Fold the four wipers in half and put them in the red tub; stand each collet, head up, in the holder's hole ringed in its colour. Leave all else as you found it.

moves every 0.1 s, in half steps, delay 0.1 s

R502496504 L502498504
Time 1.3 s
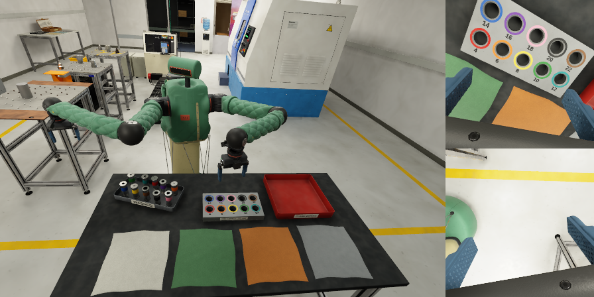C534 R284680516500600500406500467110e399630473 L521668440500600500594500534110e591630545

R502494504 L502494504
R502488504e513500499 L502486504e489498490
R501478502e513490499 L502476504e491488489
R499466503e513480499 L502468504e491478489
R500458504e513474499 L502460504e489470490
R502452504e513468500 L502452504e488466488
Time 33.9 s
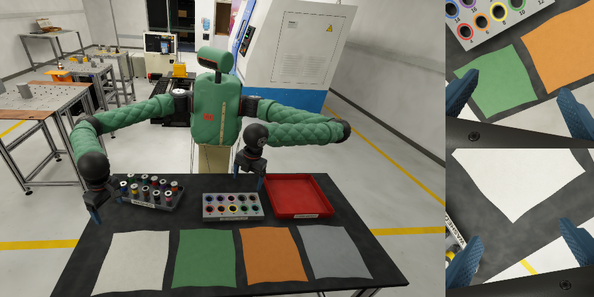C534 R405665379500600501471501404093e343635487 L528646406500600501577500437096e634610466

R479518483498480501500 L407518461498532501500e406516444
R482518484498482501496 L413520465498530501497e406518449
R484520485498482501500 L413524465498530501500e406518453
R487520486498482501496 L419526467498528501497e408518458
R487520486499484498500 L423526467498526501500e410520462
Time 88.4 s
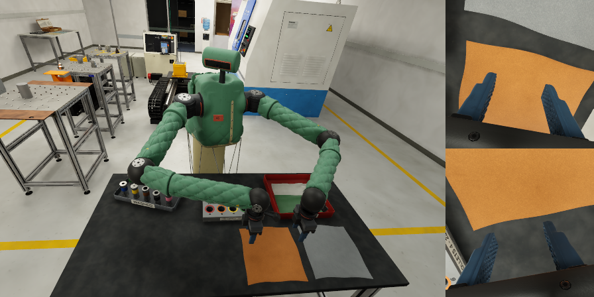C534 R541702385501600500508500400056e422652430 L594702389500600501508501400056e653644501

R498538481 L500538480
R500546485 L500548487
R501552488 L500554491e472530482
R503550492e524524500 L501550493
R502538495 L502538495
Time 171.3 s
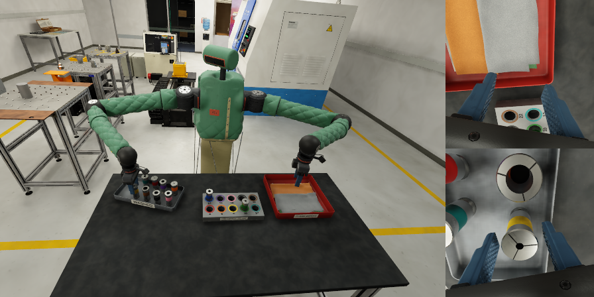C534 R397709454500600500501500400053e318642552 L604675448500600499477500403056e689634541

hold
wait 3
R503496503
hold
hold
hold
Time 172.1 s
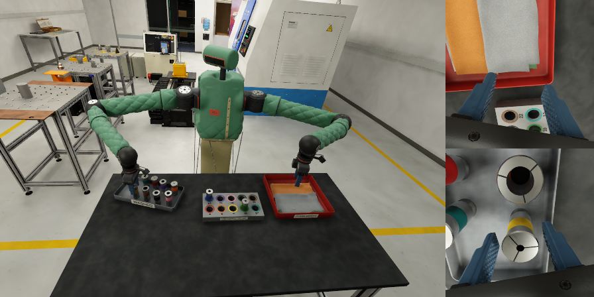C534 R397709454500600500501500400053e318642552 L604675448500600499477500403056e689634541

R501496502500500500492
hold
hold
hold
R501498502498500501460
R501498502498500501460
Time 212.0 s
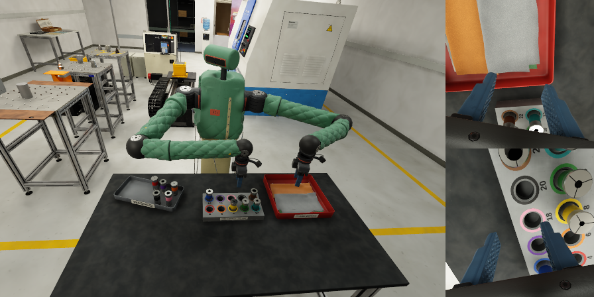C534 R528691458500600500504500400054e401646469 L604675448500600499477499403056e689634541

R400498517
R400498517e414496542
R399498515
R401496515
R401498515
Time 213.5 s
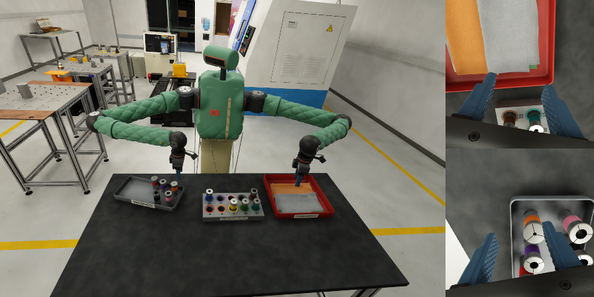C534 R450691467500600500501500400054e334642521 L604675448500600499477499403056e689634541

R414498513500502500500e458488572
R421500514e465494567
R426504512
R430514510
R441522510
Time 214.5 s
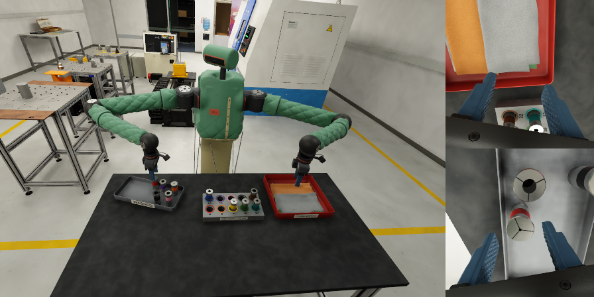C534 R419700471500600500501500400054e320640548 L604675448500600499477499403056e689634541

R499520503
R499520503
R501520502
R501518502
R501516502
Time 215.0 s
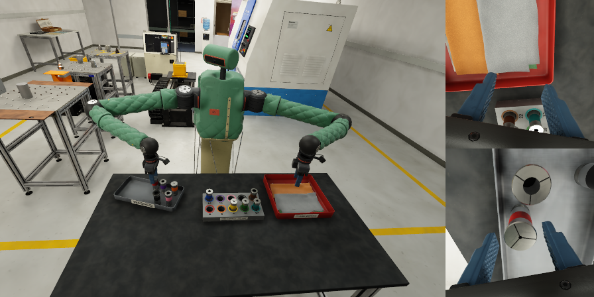C534 R419706471500600500501500400054e320642549 L604675448500600499477499403056e689634541

R501512502
R501508502
R499506503
hold
hold
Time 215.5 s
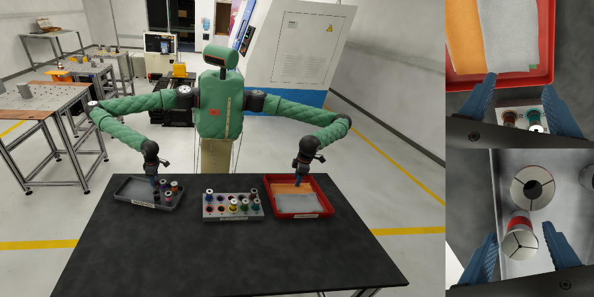C534 R419709471500600500501500400054e320643549 L604675448500600499477500403056e689634541

hold
hold
R501498502
R503498501
hold
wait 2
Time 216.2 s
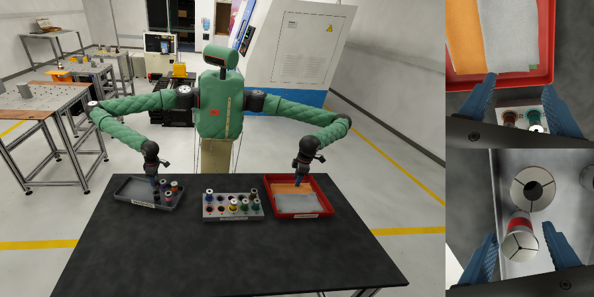C534 R419709471500600500501500400054e320643548 L604675448500600499477500403056e689634541

R501496502500500500492
hold
hold
hold
R501498502500500500460
R501498502500500500460
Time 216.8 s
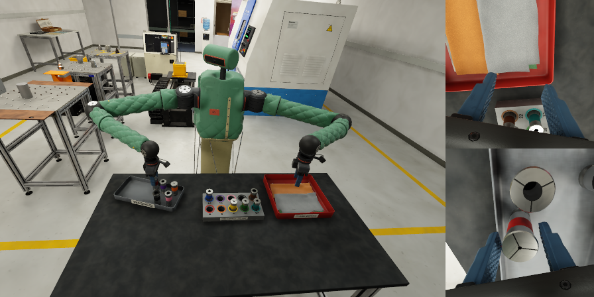C534 R419709471500600500501500400036e320643548 L604675448500600499477499403056e689634541

R499498503500500500490
R499498503500500500490
R499498503500500500490
hold
R501498502
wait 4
R501488502
R501476502
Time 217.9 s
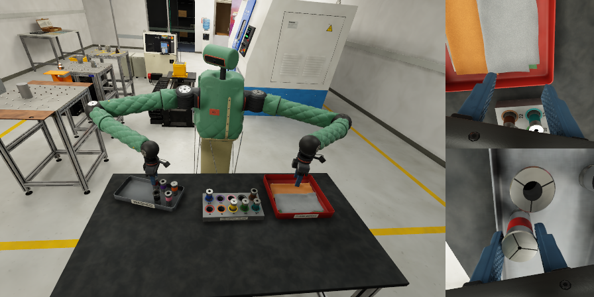C534 R419709471500600500501500400036e320643548 L604675448500600499477500403056e689634541

R501460502
R501448502e502486490
R501436502e500478491
R501426502e505482487
R506418499e505484482
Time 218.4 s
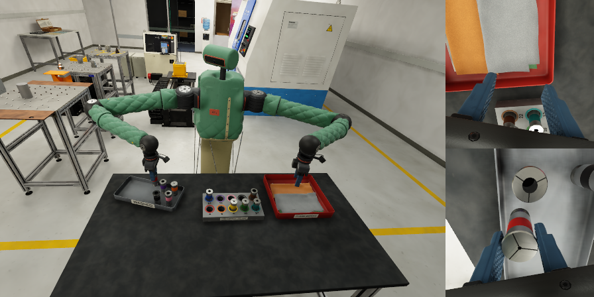C534 R419697471500600500501500400036e319638548 L604675448500600499477500403056e689634541

R515416495
R540428482
R566442467
R583462460500498500500
R586480458
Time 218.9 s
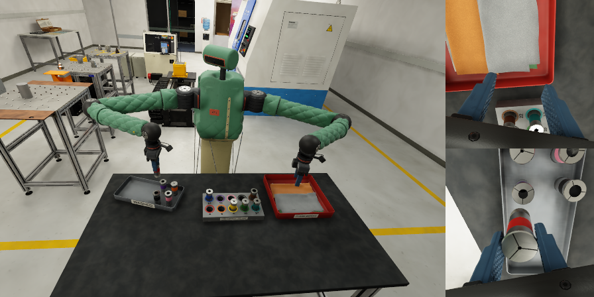C534 R431680464500600501501501400036e326636533 L604675447500600500477500403056e689634541

R583492460
R582494462498498501500e561506404
R584496462e563504407
R586496458e571506406
R586496458499498498500e574506411
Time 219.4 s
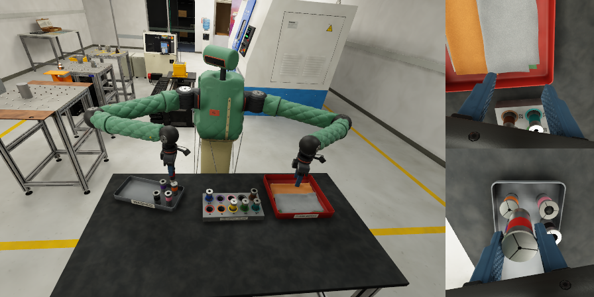C534 R451679455499600500502500400036e342637510 L604675448500600499477500403056e689634541

R585498459
R584494457
R585494459
R583496460500498500500
R581498461
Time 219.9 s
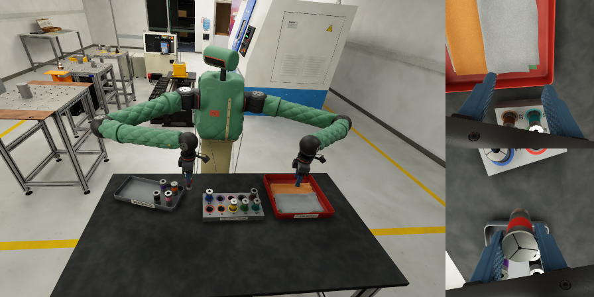C534 R477679442500600501504501400036e361639491 L604676447500600500477500403056e689635541

R581504461e582506438
R579514461e581510445
R568526466e571514454
R549536477
R525544488
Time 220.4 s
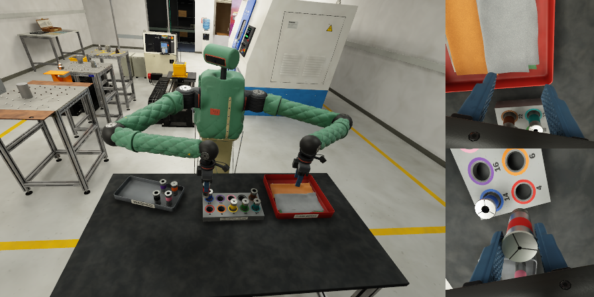C534 R495684434499600501504501400036e379641479 L604676448500600499477499403056e689635541

R509538496
R498542501
R498538501
R498534501
R499526503
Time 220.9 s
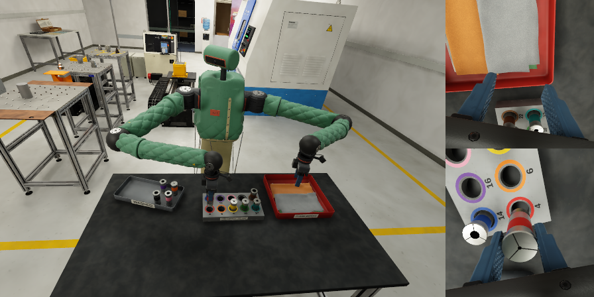C534 R498696432500600501504501400036e380647479 L604675448500600499477499403056e689634541

R499512503
hold
hold
hold
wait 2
R496494502
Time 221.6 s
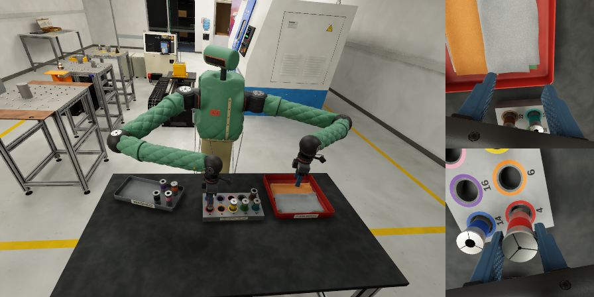C534 R498698432500600500504500400036e380648479 L604676448500600499477499403056e689634541

R495494503
hold
hold
hold
R498500501
R498502501
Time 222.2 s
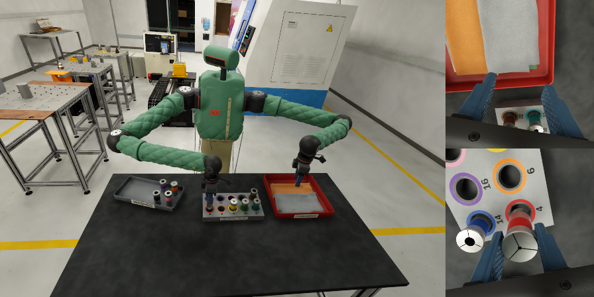C534 R497698432500600500504500400036e380648479 L604676448500600499477499403056e689634541

R499504503
R499506503
R499512503
R498514501
R498514501
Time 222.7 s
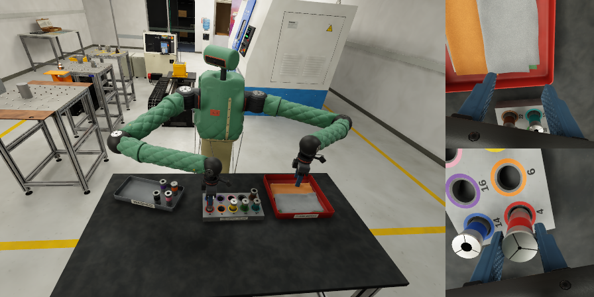C534 R497702432500600501504501400036e380650479 L604676448500600499477499403056e689634541

R499514503e507504497
R499514503e507504497
R499514503e508514498
R497512503e508518498
R496510502e507508497
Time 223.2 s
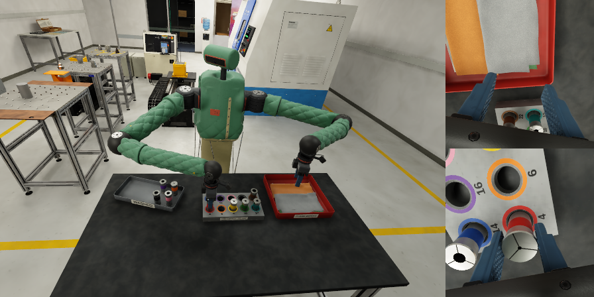C534 R498707432500600500504500400036e380651480 L604675448500600499477499403056e689634541

R496508502e507508497
R499502503
R499498503
hold
hold
R499500503500500500512
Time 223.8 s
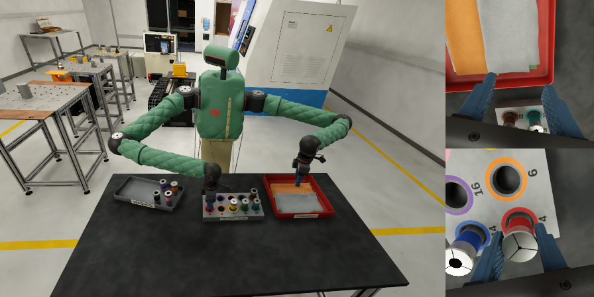C534 R497708432500600500504500400036e380652480 L604676448500600499477499403056e689634541

hold
hold
hold
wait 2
R496480502
R496462502
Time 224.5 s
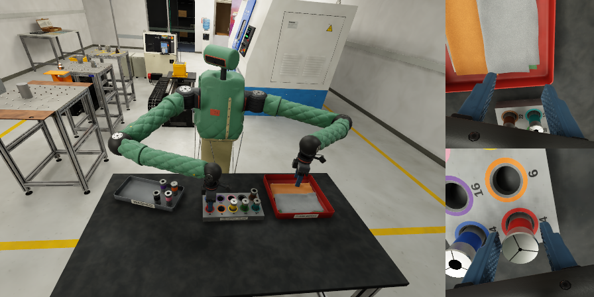C534 R497708432500600500504500400048e380652480 L604676448500600499477499403056e689634541

R496440502
R489428505
R456432509
R420446517500500500506e443474533
R397468521e426484549
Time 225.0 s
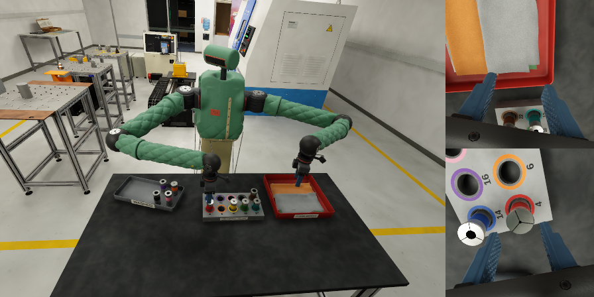C534 R491694433500600500504500400048e372645483 L604676447500600499477499403056e689634541

R394484522e428490553
R394498522500502500500
R395500522500504500500
R393498521
R393500521500502500500
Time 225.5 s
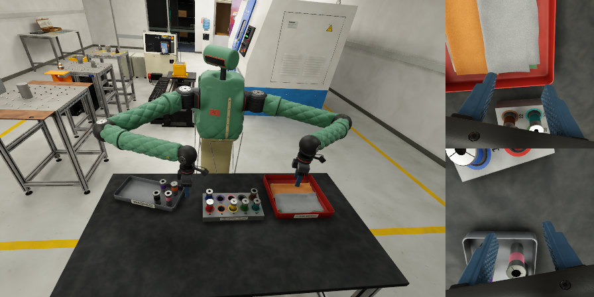C534 R464691438500600500502500400054e351643500 L604675448500600499477499403056e689634541

R393502521500502500500e441492567
R395504522
R402512521
R408522520
R428532516
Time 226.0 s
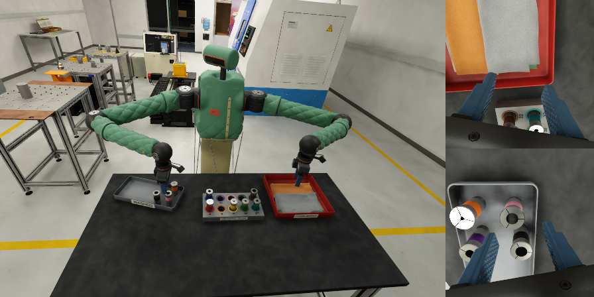C534 R435694443500600500501500400054e334642520 L604675448500600499477499403056e689634541

R454534510
R477534506
R491530504
R496524502
R499520503
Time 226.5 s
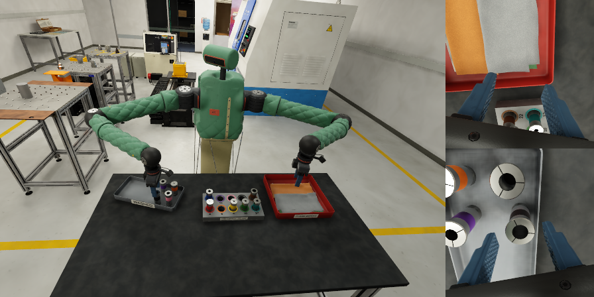C534 R428703444500600500501500400054e331644526 L604676447500600500477500403056e689634541

R499518503
R501518502
R501518502500502500500
R501514502
R499510503e505500491
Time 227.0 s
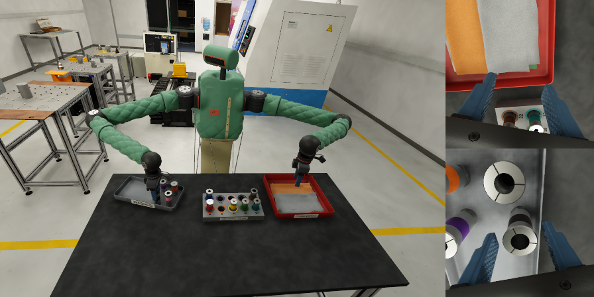C534 R428708444500600500501500400054e331646525 L604675448500600499477499403056e689634541

R499506503
hold
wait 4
R501498502
R503498501
hold
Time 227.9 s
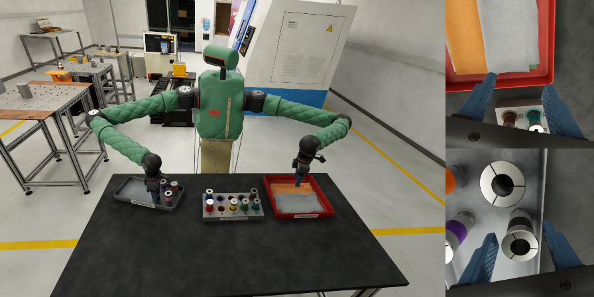C534 R428709444500600500501500400054e332646525 L604675448500600499477499403056e689634541

hold
hold
R499496503500500500492
hold
hold
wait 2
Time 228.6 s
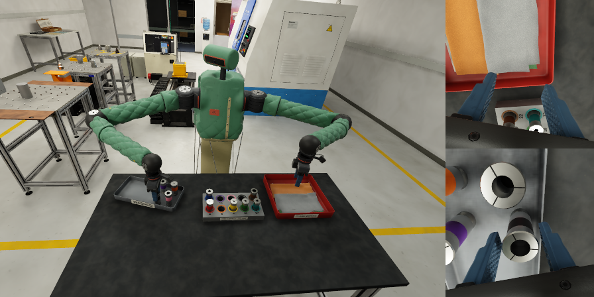C534 R428709444500600500501500400046e332646525 L604675448500600499477499403056e689634541

hold
R500498500500500500460
R498498501500500500460
R499498503500500500490
R499498503500500500490
R501498502500500500490
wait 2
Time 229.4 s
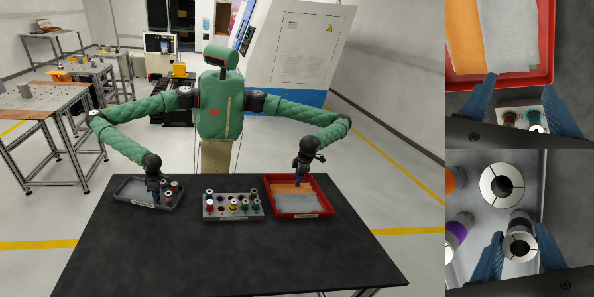C534 R428709444500600501501501400036e332646525 L604675448500600499477499403056e689634541

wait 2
R499488503
R499476503
R501460502
R501448502
R501436502
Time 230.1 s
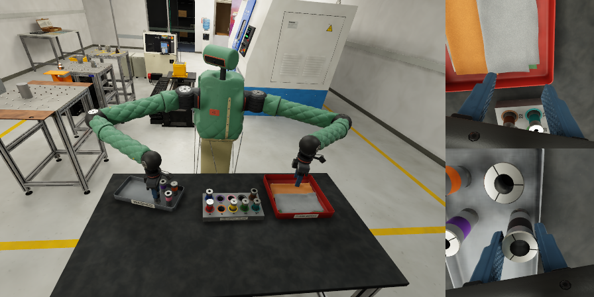C534 R429703444500600500501500400036e331644525 L604675448500600500477500403056e689634541

R501428502
R505420502
R515418504e511472477
R545424506
R578438506500498500500
